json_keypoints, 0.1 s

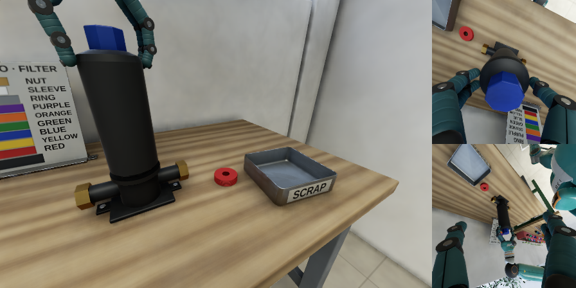R 359 -264 421, 17 55 -82, -90 43 10, 126, tips 0 -75 146, 12 74 147, -12 74 147. L 505 75 274, 0 0 -100, -55 84 0, 83, tips 0 52 145, 12 -48 147, -12 -49 147. Base. Head -12 24. Camera 198 -20 254, 89 -20 -41, -21 -98 0
{"right": {"points": [339.4, -329.9, 519.3, 424.9, -294.9, 413.5, 293.6, -232.8, 428.8], "thumb": [0.0, -74.9, 145.6], "index": [11.5, 73.6, 146.7], "middle": [-11.5, 73.6, 146.7]}, "left": {"points": [505.4, 75.5, 393.7, 476.9, 118.2, 273.5, 533.7, 31.8, 273.8], "thumb": [0.0, 51.9, 145.3], "index": [11.5, -48.4, 146.9], "middle": [-11.5, -49.0, 146.8]}, "base": [0.0, 0.0, 0.000], "head": [-0.217, 0.420]}

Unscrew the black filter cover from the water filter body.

{"right": {"points": [340.4, -330.2, 518.1, 425.7, -295.1, 412.1, 294.4, -233.0, 427.7]}, "left": {"points": [506.1, 74.3, 390.7, 475.4, 123.2, 271.2, 535.1, 27.0, 270.2], "thumb": [0.0, 57.9, 145.3], "index": [11.5, -55.4, 146.9], "middle": [-11.5, -56.0, 146.9]}, "base": [-0.1, 0.0, 0.000]}
